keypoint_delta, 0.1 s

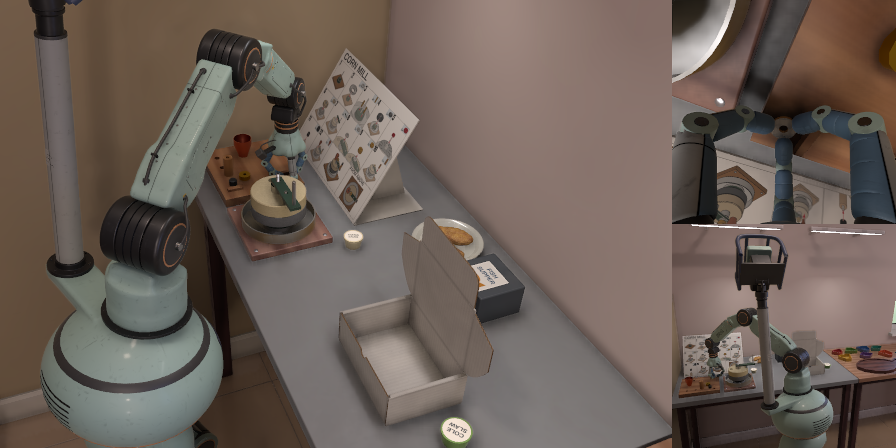R -89 1052 1584, 1 100 1, -32 0 95, 20, tips 0 -19 132, 15 8 132, -15 8 132. Base. Camera 1082, 2 60 80, 100 -3 0

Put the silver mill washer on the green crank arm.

R500495500495500514505500486t500502499i496498498m504498498
